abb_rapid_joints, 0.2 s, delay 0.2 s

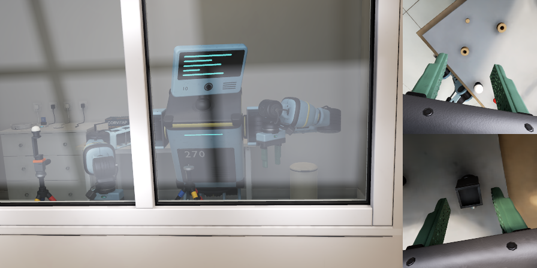R joints 121 34 -95 63 -88 85 -148, 650 -295 78, -1 0 -100, -7 -100 0, 54. L joints 135 61 -82 119 105 -104 103, 432 287 235, 0 0 -100, 68 -74 0, 56. Torso joints 328. Base. Camera 2051 221 643, -98 -12 -17, -11 99 -4
T_ROB_R: MoveAbsJ [121.3,34.5,-94.5,63.0,-88.2,85.3,-147.5], vmax, fine, tool0;
T_ROB_R: g_MoveTo 53.5;
T_ROB_L: MoveAbsJ [135.1,61.1,-82.3,118.9,104.9,-103.5,102.6], vmax, fine, tool0;
T_ROB_L: g_MoveTo 55.7;
Set_torso [327.6];
Set_base [0.0,0.0,0.0];

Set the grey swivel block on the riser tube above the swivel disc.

T_ROB_R: MoveAbsJ [119.4,34.2,-94.8,62.5,-88.9,83.4,-145.7], vmax, fine, tool0;
